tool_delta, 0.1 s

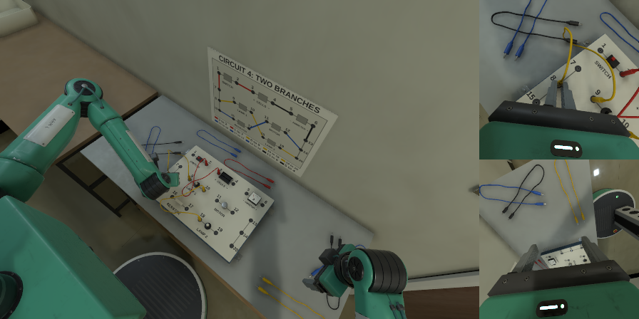R 250 644 76, -12 99 13, -73 0 -68, 90. L -240 848 445, -5 80 60, 100 0 8, 10. Base. Camera 898, 5 84 53, 100 -6 0

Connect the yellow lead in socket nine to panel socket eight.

R500500500 L500499499500500500512 B500500500
